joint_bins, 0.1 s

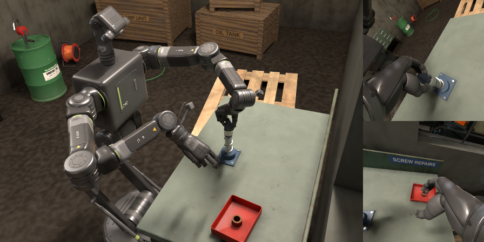R joints 87 53 -81 119 53 -74 98, 502 -155 242, 14 38 -91, 94 -35 0, 60, tips 15 9 125, 23 84 125, 7 84 125, -10 40 66, -21 40 59. L joints 99 11 -107 60 115 -116 -163, 480 125 190, 0 0 -100, 85 -52 0, 30, tips 14 -24 124, 24 -68 125, 6 -68 125, -10 -43 55, -22 -42 51. Torso joints 316. Base. Camera 870 -956 1072, -40 70 -59, 89 44 -8

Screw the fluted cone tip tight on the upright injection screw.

128 128 128 128 128 128 128 159 128 128 128 128 128 128 128 128 128 128 128 128 128 128 128 128 128 128 128 128 128 128 38 128 127 128 128 128 128 128 128 128 128 128 128 128 128 128 128 128 128 128
